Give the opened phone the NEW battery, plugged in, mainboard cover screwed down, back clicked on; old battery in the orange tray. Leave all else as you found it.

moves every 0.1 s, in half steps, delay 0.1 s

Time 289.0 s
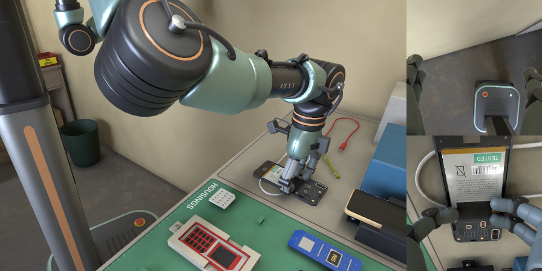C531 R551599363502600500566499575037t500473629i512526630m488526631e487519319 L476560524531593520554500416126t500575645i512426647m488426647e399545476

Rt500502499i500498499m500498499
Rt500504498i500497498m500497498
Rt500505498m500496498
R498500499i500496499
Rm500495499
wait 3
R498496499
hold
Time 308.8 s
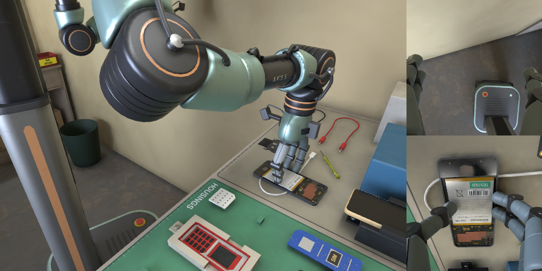C531 R547595370498600498567503575046t500468645i512531646m488531646e486523323 L476560524531593520554500416126t500575645i512426647m488426647e399545476

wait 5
Ri500479494m500479494
Rt500521493i500484496m500484496
Rt500508498i500494499m500494499
Rt500499500i500501500m500501500
Rt500497500i500502500m500502500
hold
hold
R498492499
R498486499
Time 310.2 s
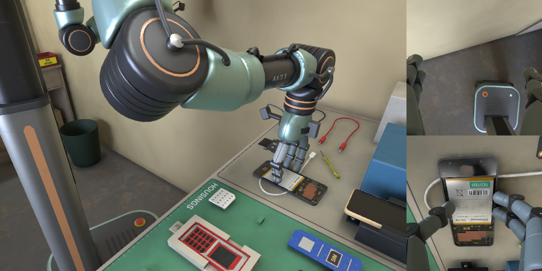C531 R547595370498600498567503575050t500466645i512533646m488533646e486523323 L476560524531593520554500416126t500575645i512426647m488426647e399545476

R496480499
R496478499t500498500i500502500m500502500
R498478499
R498482501499500502500
hold
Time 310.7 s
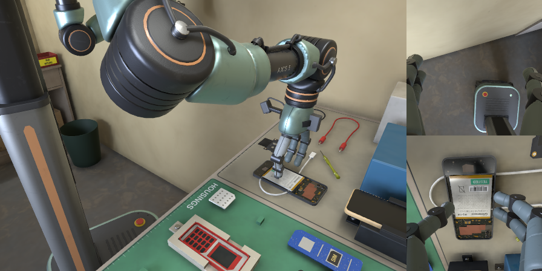C531 R547590370498600498567503575052t500465645i512534646m488534646e488520320 L476560524531593520554500416126t500575645i512426647m488426647e399545476

hold
R498498499
hold
hold
R498508501
R498516501
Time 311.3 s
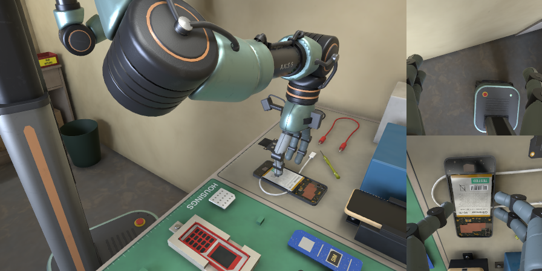C531 R547589370497600497566504575053t500464645i512534646m488534646e488520320 L476560524531593520554500416126t500575645i512426647m488426647e399545476

R498520501
R498518499
R498510499499498498500
hold
R498498501500500500500
